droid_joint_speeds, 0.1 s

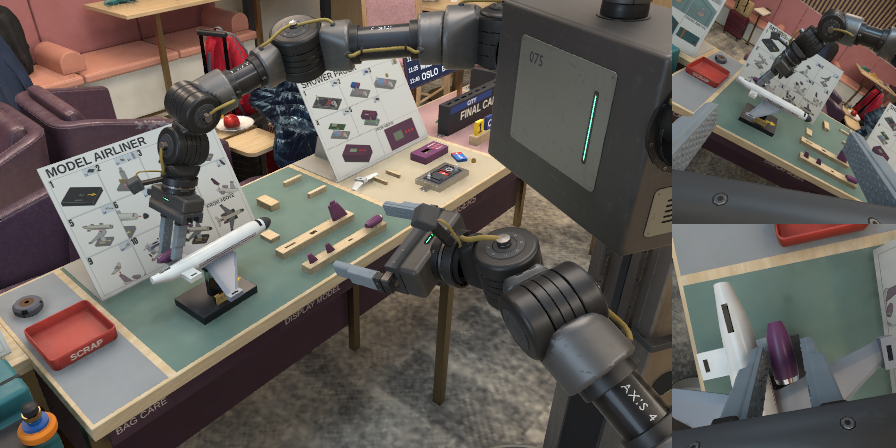R joints 87 32 -109 55 -52 11 -92, 712 -341 140, 29 17 -94, 52 -86 0, 30. L joints 35 42 -42 143 -35 -32 -87, 440 54 346, 51 -84 -19, -78 -55 30, 110. Torso joints 877. Base. Camera 667 704 787, -23 -82 -52, -96 29 -3

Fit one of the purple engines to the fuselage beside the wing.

[0.02, 0.03, 0.01, 0.04, -0.01, -0.01, 0.01, 0.68, 0.00, 0.00, 0.00, 0.00, 0.00, 0.00, 0.00, 0.00, 0.000, 0.000, 0.000, 0.00]
